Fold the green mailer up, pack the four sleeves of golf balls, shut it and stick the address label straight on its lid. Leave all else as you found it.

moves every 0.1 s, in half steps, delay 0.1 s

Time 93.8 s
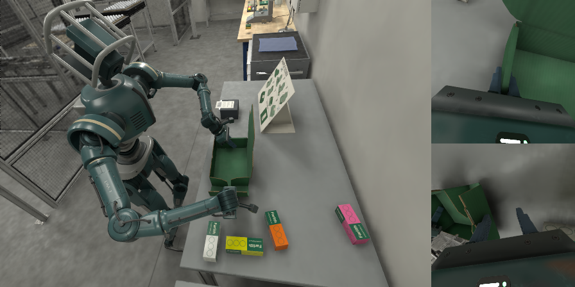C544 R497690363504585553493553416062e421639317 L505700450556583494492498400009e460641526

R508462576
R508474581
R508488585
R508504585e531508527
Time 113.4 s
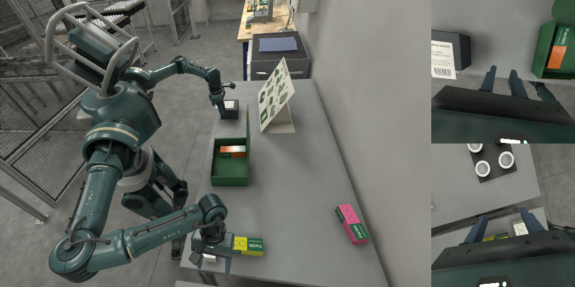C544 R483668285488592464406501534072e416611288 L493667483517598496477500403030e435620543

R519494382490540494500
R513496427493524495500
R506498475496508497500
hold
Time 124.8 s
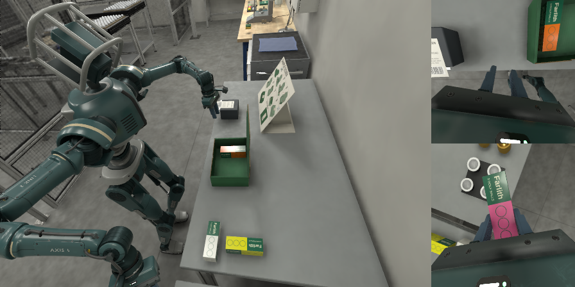C544 R440668273519588457409500460044e357600300 L483667477516598493463500407030e435620544

R553504587500480500500 L538492515488514475500
R565504611500476500500 L544492518483516470500
R560502611500476500500 L538492515485514474500
R554504612500474500500 L524494508491510482500
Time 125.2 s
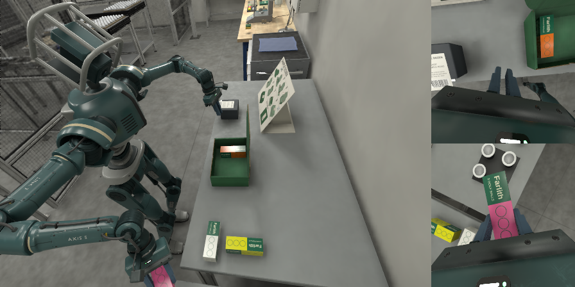C544 R450668291524588460415500448044e367605297 L490665480532593483455499411003e428621550

R552506612500474500500 L512496503496506491500
R550506613500476500500 L505498502498502496500
R547504615500476500500
R545504616500476500500
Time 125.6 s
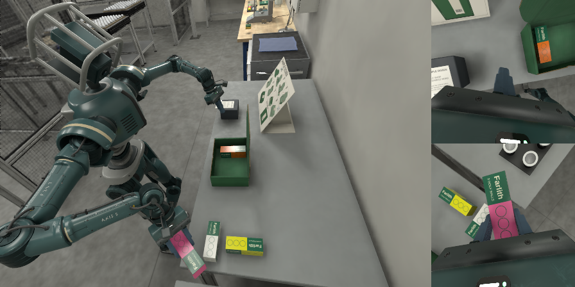C544 R463670318532588466427499431044e383613296 L493664481537591479451500413000e426621551

R545504616500476500500
R545504616501476497500e595540523
R542504615501474497500
R541504616500474500500
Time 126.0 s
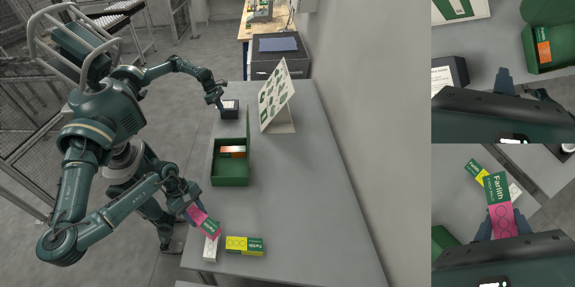C544 R472671343538588472441500419044e403623301 L493664481537591479452500413000e426621551

R540504619500476500500
R538504619502476499500
R537504618502476499500e589524566
R537504618500476500500
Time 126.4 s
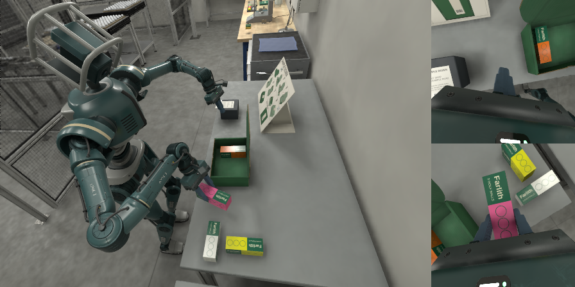C544 R479672366542588479454500411044e424630313 L493664481537591479452500413000e426621551

R535504619499476498500
R533504619500474500500
R533504619502474499500
R532504620502476499500e558504588
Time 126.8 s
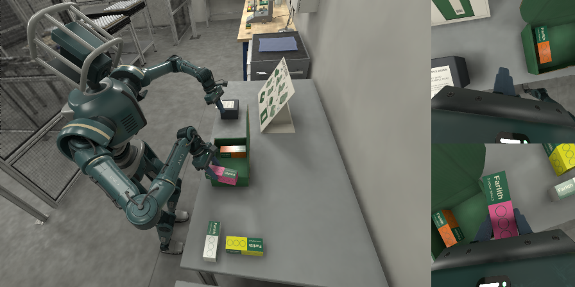C544 R487673391544589486471500404044e439634331 L493664481537591479452500413000e426621551

R529504619499476498500e552498588
R527502616501476497500e543498588
R525504606502478499500
R518502569502486499500
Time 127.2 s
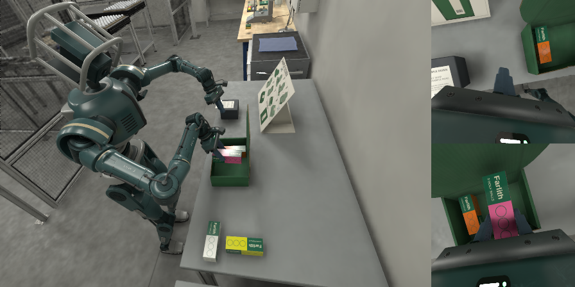C544 R493674416547588494488500401044e449634349 L493664481537591479452500413000e426621551

R508500530500494500500
R503498505
hold
R500500500
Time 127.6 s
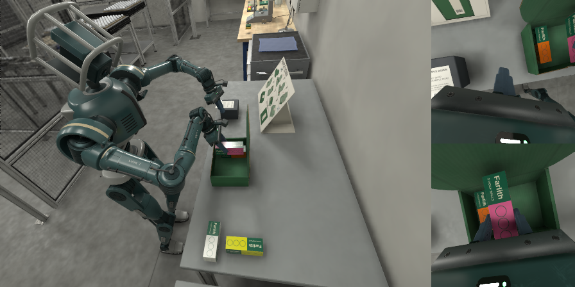C544 R495674423547588496493500400044e450634353 L493664481537591479451500413000e426621551

hold
R500506500
R500536500
R503568501
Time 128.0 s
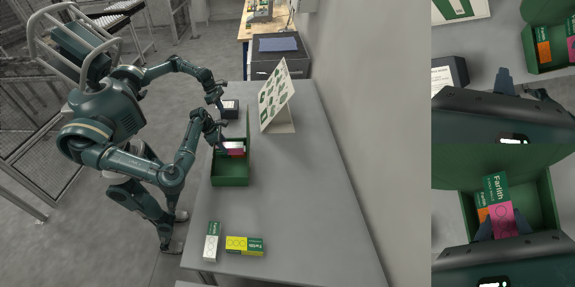C544 R495677423547588496493500400044e449636353 L493664481537591479452500413000e426621551

R503578501
R500570500e489528501
R497556499e493518499
R498544501
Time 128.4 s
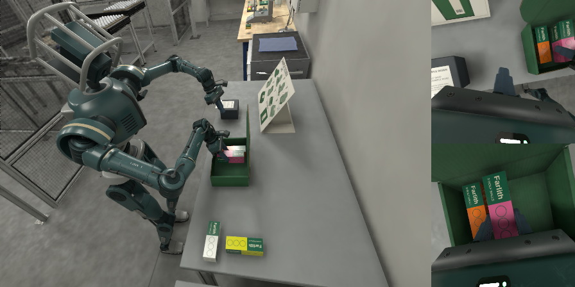C544 R495692423547588496493500400044e447642353 L493664481537591479452500413000e426621551

R500526509
R501510515
R501502520
R501502520
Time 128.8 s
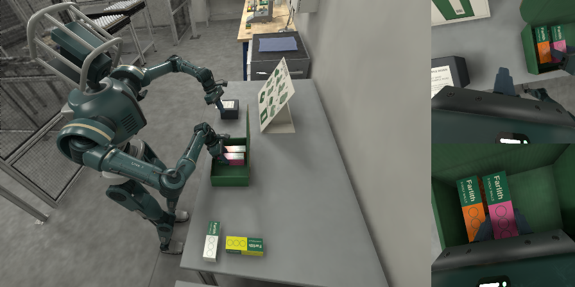C544 R495696426547588496492500400044e447644356 L493664481537591479452500413000e426621551

R500506513
R500508504500500500514
R500506500500500500507
hold
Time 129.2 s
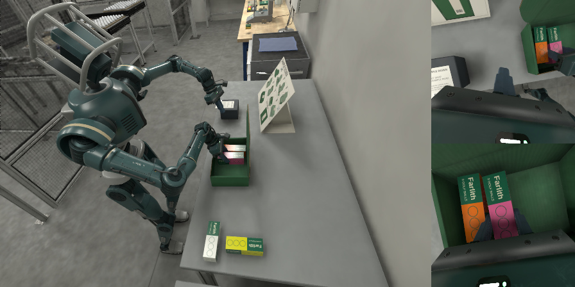C544 R495697427547588496492500400051e447645358 L493664481537591479452500413000e426621551

hold
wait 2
R500464500
R502428499
R502404495
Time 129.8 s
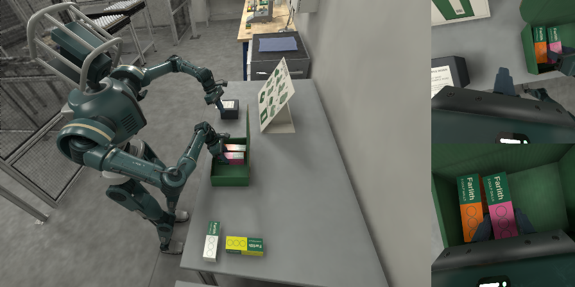C544 R496690427547588496492500400051e448642357 L493664481537591479452500413000e426621551

R501406484501500502527e513454480
R504434449500500504500e502460453
R506470411500500509500
R508494387502502513500 L499500498
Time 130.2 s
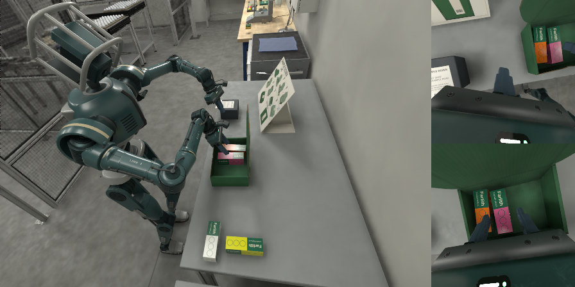C544 R496676417544590497493500400072e448635348 L493664481537591479452500413000e426621551

R509502380502502513500
R510504378500502513500
R510504378500502513500e452486419
R510504378502502513500e451480426
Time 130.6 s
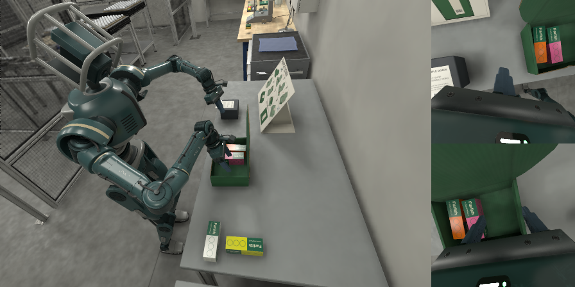C544 R498676394536593497492500400078e439633329 L493664481537591479451500413000e426621551

R508502378502502513500
R508502378500502513500
R508504378500502513500
R510502378502502513500
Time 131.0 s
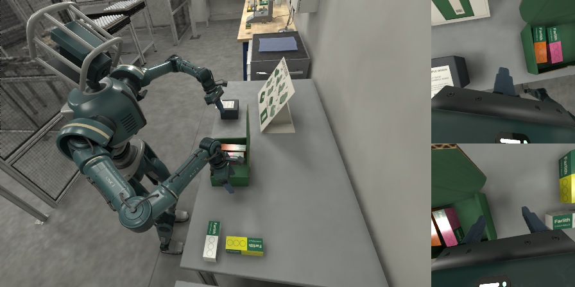C544 R500677368527596498490500400078e429629317 L493664481537591479451500413000e426621551

R510502378501502511500
R508502378501502511500
R509502380500502513500
R508502383500502513500e490484489
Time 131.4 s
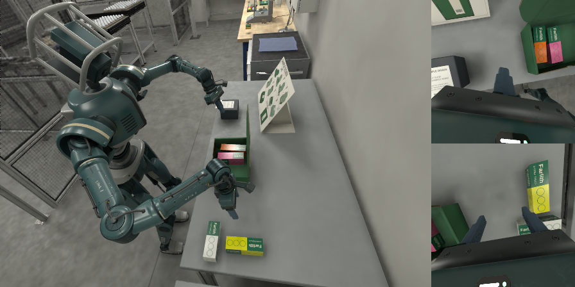C544 R502677339517598498489500401078e422627311 L493664481537591479452500413000e426621551

R509502394501502511500e495486494
R504500431e498492496
R501500470499500503500
R500500491
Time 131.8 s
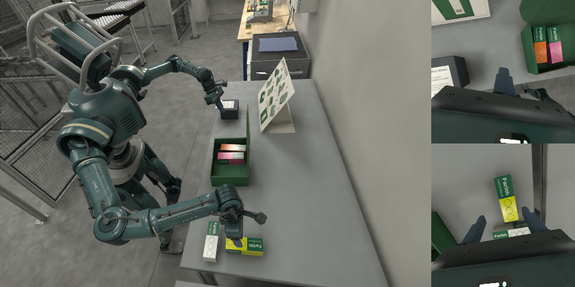C544 R502677323512599499488501401078e422625310 L493664481537591479452500413000e426621551

R502500499
hold
hold
R504538494
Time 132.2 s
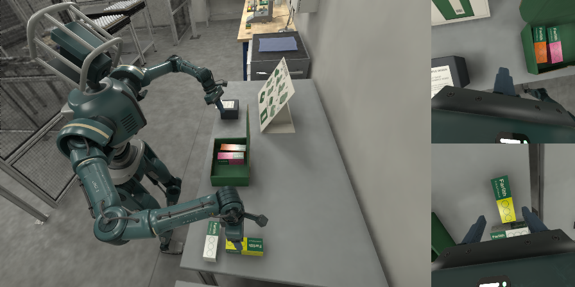C544 R503678323512599499488500401078e422625310 L493664481537591479452500413000e426621551

R510574489500498500500
R511582490
R509566496500500500460
R506556499499500498460
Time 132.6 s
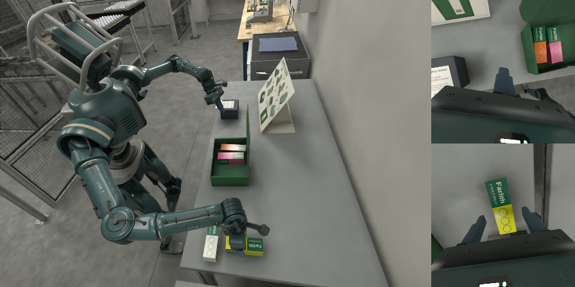C544 R505694321512599499489500401070e424631313 L493664481537591479452500413000e426621551

R504548498499500498461
R502530499
hold
hold
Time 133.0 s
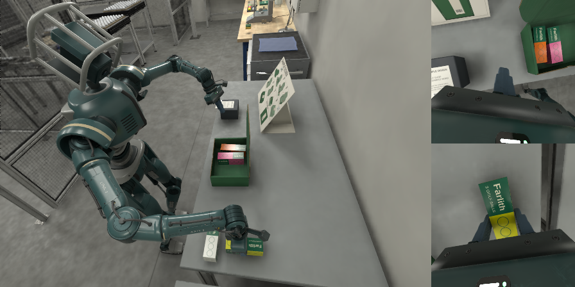C544 R505699321512599498489500401044e424633315 L493664481537591479452500413000e426621551

R500500500
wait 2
R502448499
R501398502e498454483
R494380512e493452481
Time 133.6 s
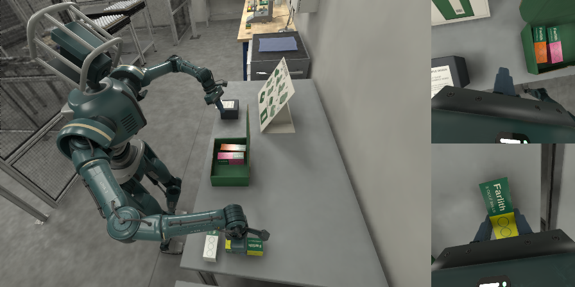C544 R506692321512599498489500401044e424629313 L493664481537591479452500413000e426621551

R483402528e490466485
R467442560
R453478592500498500500
R448496609
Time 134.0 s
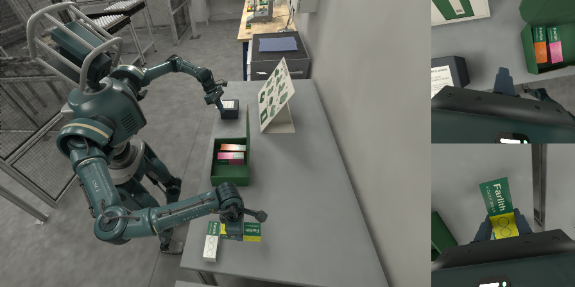C544 R500676330513599498489500401044e421625310 L493664481537591479452500413000e426621551

R453498614501498502500
R460500619
R466502623e532508525
R473500624502498499500
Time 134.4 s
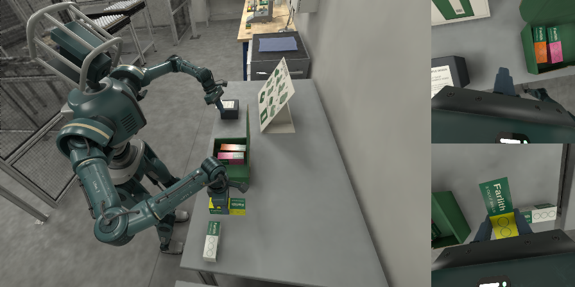C544 R491675355512599498490499400044e424627313 L493664481537591479452500413000e426621551

R480498623
R487500624501498502500
R497500626
R509500624500498500500
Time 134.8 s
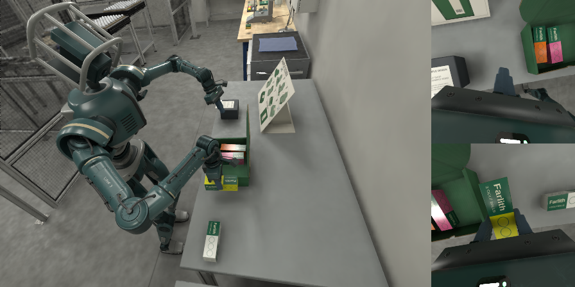C544 R487675381512599499491500400044e436630325 L493664481537591479452500413000e426621551

R520500619e561502590
R538498611502498499500
R550498594
R538500560
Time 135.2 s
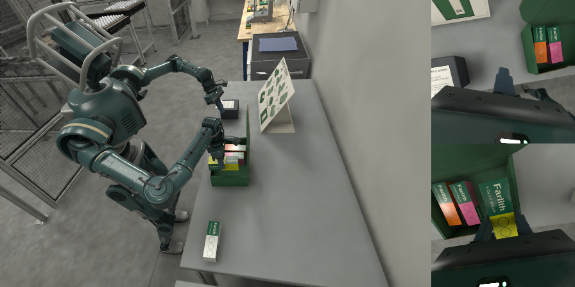C544 R494676408511599499492500400044e448631345 L493664481537591479452500413000e426621551

R518500527
hold
R502498499
hold
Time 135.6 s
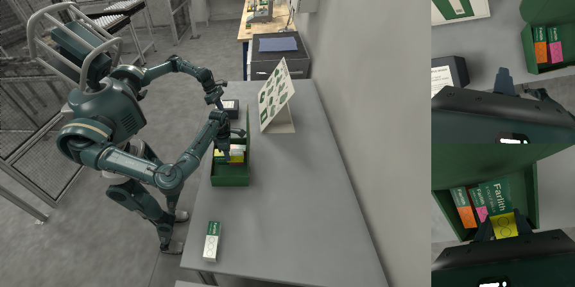C544 R497676411512599499493500400044e450631349 L493664481537591479451500413000e426621551

hold
R506536499
R514570498
R510582497
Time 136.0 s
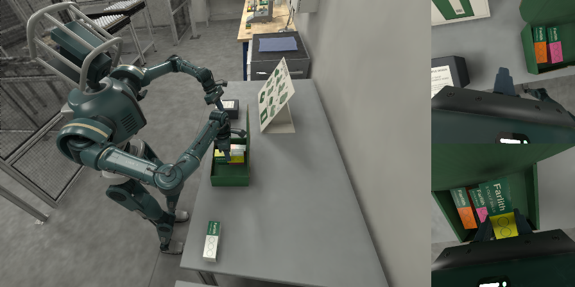C544 R498683411512599499492500400044e449634350 L493664481537591479452500413000e426621551

R504570500
R500556500
R498544501e497514504
R500526509
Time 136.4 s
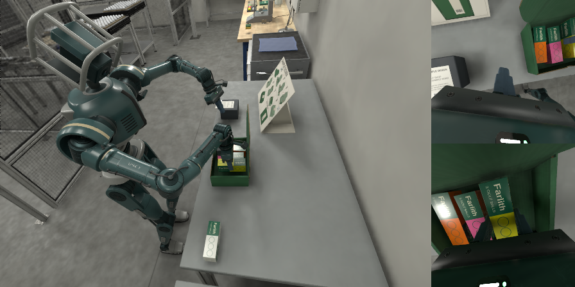C544 R499696411512599499493500400044e448639351 L493664481537591479452500413000e426621551

R502510517
R502502521
R502502521
R500504513
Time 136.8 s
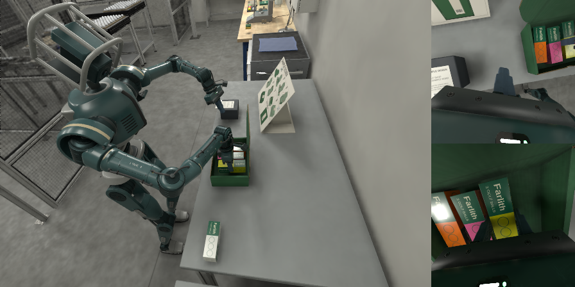C544 R499698415512599499493500400044e448640355 L493664481537591479452500413000e426621551

R500508504499500498514
R500506500499500498507
hold
hold
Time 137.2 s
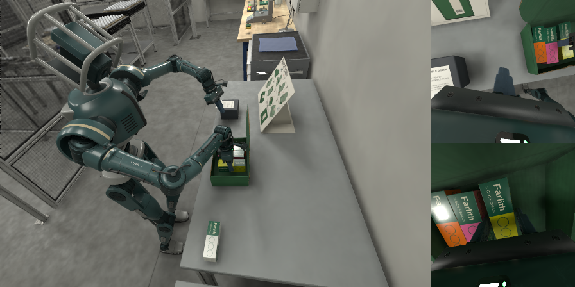C544 R499699416513599499492500400051e448640355 L493664481537591479452500413000e426621551

hold
hold
R500466500
R500430500
R501406497
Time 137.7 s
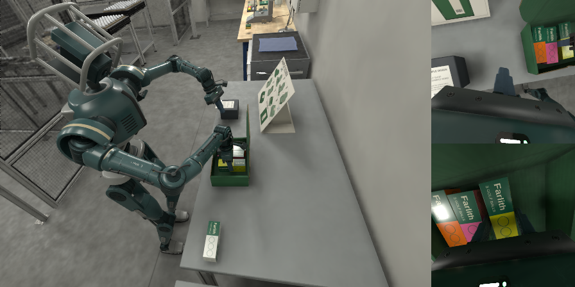C544 R499694416513599499493500400051e449638354 L493664481537591479452500413000e426621551

R497408488499496503527
R491432458499480503500e497464457
R482466426497462504500e481476429
R477490407497452504500e467488414
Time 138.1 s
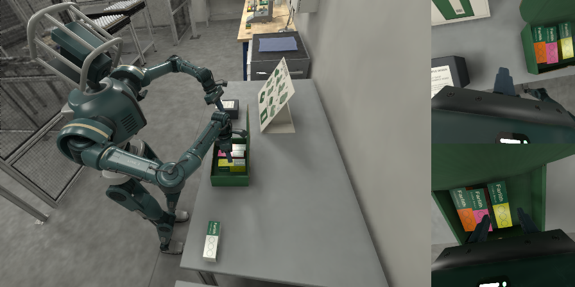C544 R497677407512599500507499400072e448630345 L493664481537591479451500413000e426621551

R475498399498448505500e461490415
R474502397498448505500
R474502397495450504500
R474502397495450504500
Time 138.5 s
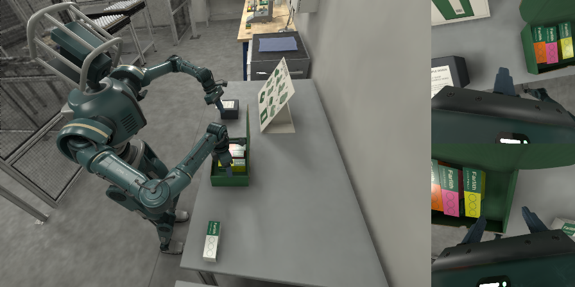C544 R492677386509600502543498410078e439629327 L493664481537591479451500413000e426621551

R474500397498448505500
R474500397498448505500
R474500397497448504500
R474502397495448504500
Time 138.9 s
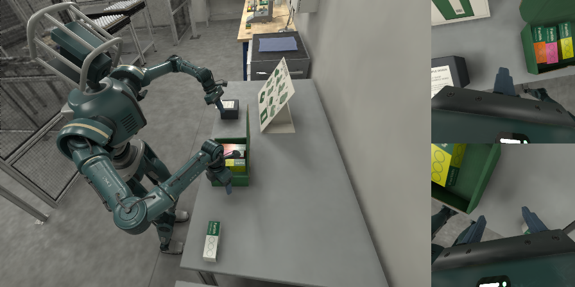C544 R486677363505600503574498433078e426626314 L493664481537591479451500413000e426621551

R474502395495448504500
R474500395497448504500
R476500396497448504500e446480466
R476500400497450504500e451480473
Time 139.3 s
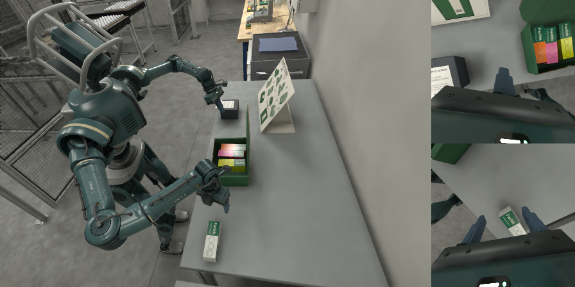C544 R481677344502600502592498461078e413623305 L493664481537591479451500413000e426621551

R479500410497456504500e458480478
R485500441499470503500e474492488
R494500474498486501500e488496494
R498502492e497500499
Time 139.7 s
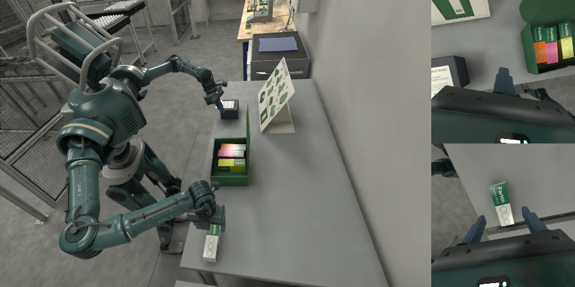C544 R477677328500600500599500488078e407620302 L493664481537591479452500413000e426621551

hold
hold
hold
R498538496
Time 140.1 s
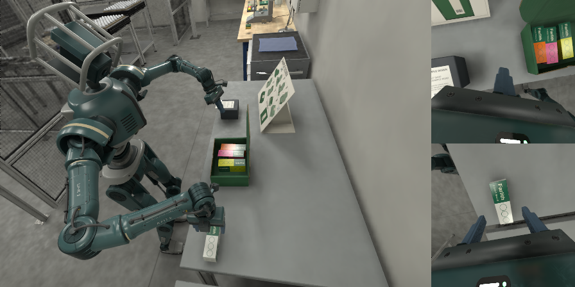C544 R477677327500600500599500488078e407620302 L493664481537591479452500413000e426621551

R497576490500502500500
R496582491
R498566496500502500460
R500554500500502500460
